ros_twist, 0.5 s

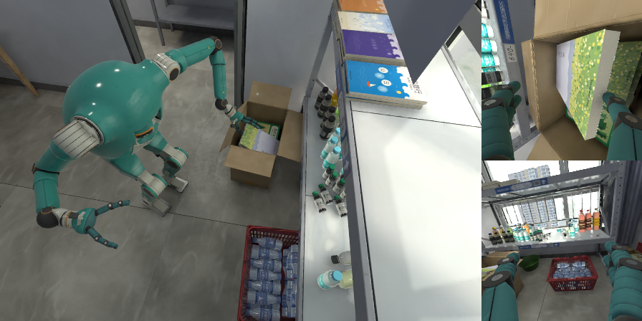R 330 -387 768, 91 41 -7, 40 -91 -8, 126, tips 0 -75 146, 12 74 147, -12 74 147. L 438 442 493, 70 16 -70, -69 -12 -72, 126, tips 0 72 145, 12 -71 147, -12 -72 147. Base. Camera 827 -456 1592, -25 51 -83, 89 46 2

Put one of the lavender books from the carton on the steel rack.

right_twist: {linear: {x: 0.000, y: 0.000, z: 0.000}, angular: {x: 0.00, y: 0.00, z: 0.00}}
right_gripper: {position: 0.126}
right_thumb: {thumb_x: 0.000, thumb_y: 0.000, thumb_z: 0.000}
right_index: {index_x: 0.000, index_y: 0.000, index_z: 0.000}
right_middle: {middle_x: 0.000, middle_y: 0.000, middle_z: 0.000}
left_twist: {linear: {x: 0.010, y: -0.003, z: 0.094}, angular: {x: 0.12, y: -0.63, z: -0.02}}
left_gripper: {position: 0.098}
left_thumb: {thumb_x: 0.000, thumb_y: 0.016, thumb_z: 0.000}
left_index: {index_x: 0.000, index_y: 0.000, index_z: 0.000}
left_middle: {middle_x: 0.000, middle_y: 0.000, middle_z: 0.000}
cmd_vel: {linear: {x: 0.001, y: 0.000}, angular: {z: -0.003}}
